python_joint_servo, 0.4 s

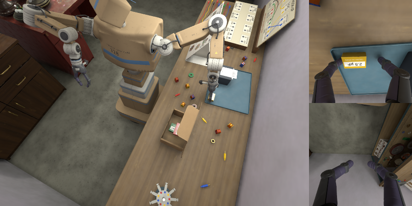R joints 136 28 -106 133 -66 6 104, 379 -158 956, 40 12 -91, -5 99 11, 35, tips 0 -26 146, 0 25 147. L joints 50 131 -79 121 -55 -4 88, 72 653 823, -1 26 -97, -100 -2 0, 87, tips 0 52 146, 0 -52 147. Torso joints 392. Base. Camera 705 492 1785, -40 -18 -90, -37 93 -3
right.servo_j([2.374, 0.485, -1.855, 2.313, -1.160, 0.097, 1.820])
right.gripper.move(0.035)
right.move_thumb(0.000, -0.026, 0.146)
right.move_index(0.000, 0.025, 0.147)
left.servo_j([0.867, 2.288, -1.385, 2.118, -0.955, -0.069, 1.533])
left.gripper.move(0.087)
left.move_thumb(0.000, 0.052, 0.146)
left.move_index(0.000, -0.052, 0.147)
torso.move(0.392)
base.move(0.000, 0.000, 0.000)

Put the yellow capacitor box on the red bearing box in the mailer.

right.move_thumb(0.000, -0.025, 0.146)
right.move_index(0.000, 0.026, 0.147)
left.servo_j([0.865, 2.282, -1.382, 2.116, -0.957, -0.070, 1.536])
left.gripper.move(0.057)
left.move_thumb(0.000, 0.039, 0.146)
left.move_index(0.000, -0.032, 0.147)
